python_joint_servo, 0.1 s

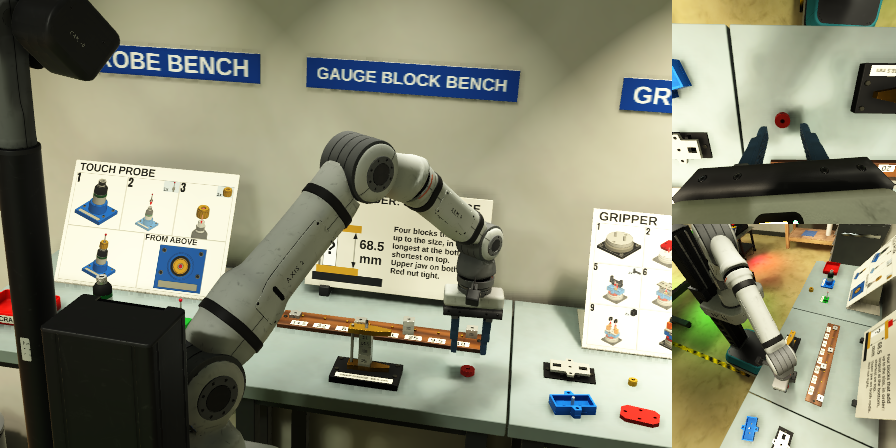R joints 34 44 84 0 53 -42, 575 -344 65, -1 1 -100, -14 99 1, 45. Torso joints 502. Camera -891 -437 847, 91 23 -35, 25 -97 3
arm.servo_j([0.590, 0.765, 1.460, 0.003, 0.924, -0.728])
arm.gripper.move(0.045)
torso.move(0.502)

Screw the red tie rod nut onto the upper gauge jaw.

arm.servo_j([0.594, 0.787, 1.465, 0.008, 0.891, -0.851])
